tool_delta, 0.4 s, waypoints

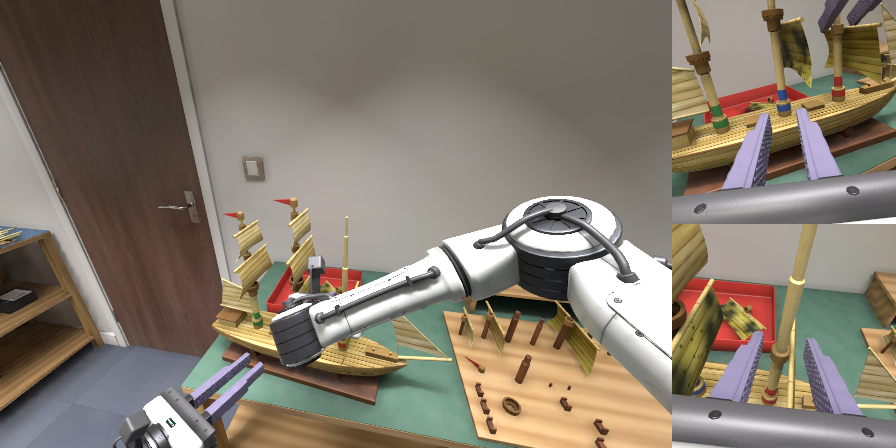R 21 385 453, 26 50 83, 96 -2 -29, 47. L -176 479 362, 54 9 84, 84 0 -54, 30. Base. Camera 624, 0 40 92, 100 0 0

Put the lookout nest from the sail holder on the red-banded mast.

R509511448501484500500 L500500500499500501500 B500500500
